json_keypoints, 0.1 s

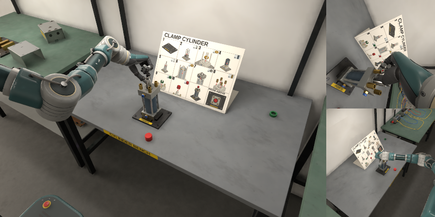R 637 -364 193, 3 -50 -87, 100 5 0, 2, tips 15 34 124, 16 60 126, 6 44 74, -10 40 66, -22 39 60. Base. Camera -12 -885 771, 61 42 -67, 52 -85 -6
{"arm": {"points": [633.5, -303.9, 297.3, 625.5, -364.3, 193.2, 647.9, -363.1, 193.3], "thumb": [14.9, 34.4, 124.4], "index": [15.7, 59.6, 125.7], "middle": [6.3, 43.9, 74.4], "ring": [-9.8, 39.9, 65.7], "little": [-21.5, 38.9, 59.6]}, "base": [0.0, 0.0, 0.000]}

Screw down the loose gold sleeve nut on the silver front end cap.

{"arm": {"points": [656.0, -307.1, 298.2, 627.9, -360.9, 194.1, 646.9, -367.1, 194.2], "thumb": [15.9, 44.4, 121.4], "index": [17.7, 46.6, 121.7], "middle": [6.3, 43.8, 71.3], "ring": [-9.8, 39.9, 62.7], "little": [-20.5, 39.9, 57.6]}, "base": [0.1, 0.0, 0.000]}
